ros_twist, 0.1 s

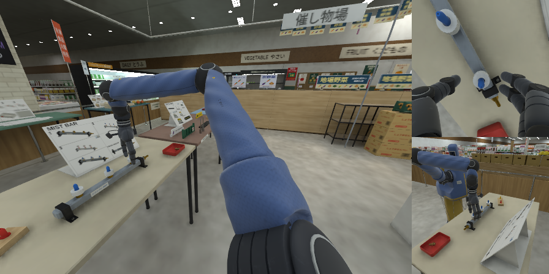R 827 -410 93, 0 1 -100, 95 -30 0, 84, tips 0 -54 177, 15 53 178, -15 53 178. Camera 108 -84 465, 52 -78 -36, -83 -56 0

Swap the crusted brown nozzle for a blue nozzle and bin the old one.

twist: {linear: {x: -0.018, y: 0.001, z: 0.162}, angular: {x: -0.07, y: -0.19, z: 0.17}}
gripper: {position: 0.085}
thumb: {thumb_x: 0.000, thumb_y: 0.000, thumb_z: 0.000}
index: {index_x: 0.000, index_y: 0.000, index_z: 0.000}
middle: {middle_x: 0.000, middle_y: 0.000, middle_z: 0.000}
